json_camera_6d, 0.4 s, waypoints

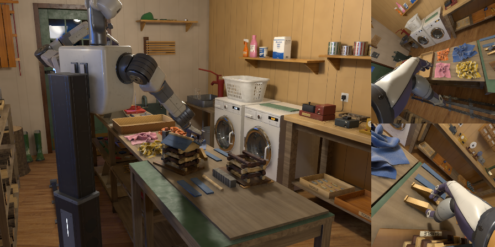R 49 132 1992, 0 97 23, 89 -10 44, 31, tips 15 24 124, 24 69 125, 7 70 125, -9 41 66, -21 39 60. L -428 -392 1975, 0 97 23, -58 19 -79, 96, tips 15 12 123, 21 -106 124, 4 -106 125, -13 -107 122, -28 -104 102. Base. Camera 685, 0 -97 -23
{"right": {"position": [0.049, 0.132, 1.992], "rotation": [-0.448, -0.205, 0.870, 0.894, -0.104, 0.436], "gripper": 0.031, "thumb": [0.015, 0.024, 0.124], "index": [0.024, 0.069, 0.125], "middle": [0.007, 0.070, 0.125], "ring": [-0.009, 0.041, 0.066], "little": [-0.021, 0.039, 0.060]}, "left": {"position": [-0.428, -0.392, 1.975], "rotation": [0.817, 0.130, -0.562, -0.576, 0.190, -0.795], "gripper": 0.096, "thumb": [0.015, 0.012, 0.123], "index": [0.021, -0.106, 0.124], "middle": [0.004, -0.106, 0.125], "ring": [-0.013, -0.107, 0.122], "little": [-0.028, -0.104, 0.102]}, "base": [0.000, 0.000, 0.000]}

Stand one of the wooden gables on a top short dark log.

{"right": {"position": [0.049, 0.136, 1.993], "rotation": [-0.448, -0.205, 0.870, 0.894, -0.104, 0.435], "gripper": 0.032, "thumb": [0.015, 0.024, 0.124], "index": [0.024, 0.069, 0.125], "middle": [0.007, 0.070, 0.125], "ring": [-0.010, 0.041, 0.066], "little": [-0.021, 0.039, 0.060]}, "left": {"position": [-0.428, -0.392, 1.976], "rotation": [0.817, 0.130, -0.561, -0.576, 0.191, -0.795], "gripper": 0.096, "thumb": [0.015, 0.012, 0.123], "index": [0.021, -0.106, 0.124], "middle": [0.004, -0.106, 0.125], "ring": [-0.013, -0.107, 0.122], "little": [-0.028, -0.104, 0.102]}, "base": [0.000, 0.000, 0.000]}
